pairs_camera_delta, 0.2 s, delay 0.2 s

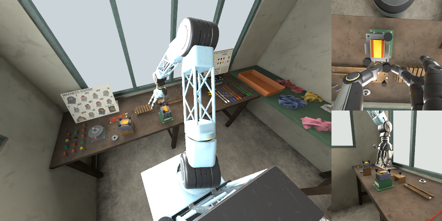R -46 -73 1041, 0 66 75, -93 28 -24, 19, tips 0 -22 175, 30 95 176, 0 20 177, -30 106 172. Camera 925, 0 -65 -76

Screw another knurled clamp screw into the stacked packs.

position x=+1 y=+7 z=+8 grip=-15 thumb thumb_x=+0 thumb_y=+10 thumb_z=-3 index index_x=+0 index_y=+0 index_z=+0 middle middle_x=+0 middle_y=-15 middle_z=-6 ring ring_x=+0 ring_y=+3 ring_z=-2
